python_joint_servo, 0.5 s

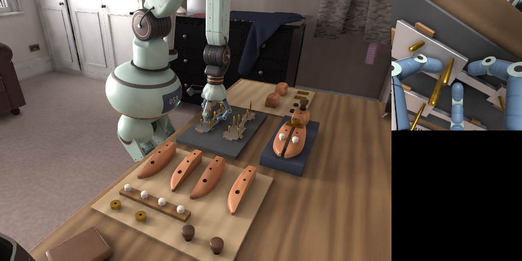R joints 7 31 141 -93 5 -4, 283 -66 23, 1 -11 -99, 0 99 -11, 38, tips 0 -31 133, 21 14 133, -21 14 133. Torso joints 281. Base. Camera 698 -959 538, -42 76 -49, 88 48 0
arm.servo_j([0.123, 0.538, 2.453, -1.623, 0.093, -0.067])
arm.gripper.move(0.038)
arm.move_thumb(0.000, -0.031, 0.133)
arm.move_index(0.021, 0.014, 0.133)
arm.move_middle(-0.021, 0.014, 0.133)
torso.move(0.281)
base.move(0.000, 0.000, 0.000)

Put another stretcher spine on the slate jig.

arm.servo_j([0.135, 0.480, 2.467, -1.191, 0.097, -0.512])
arm.gripper.move(0.053)
arm.move_thumb(0.000, -0.040, 0.137)
arm.move_index(0.027, 0.017, 0.132)
arm.move_middle(-0.027, 0.016, 0.133)
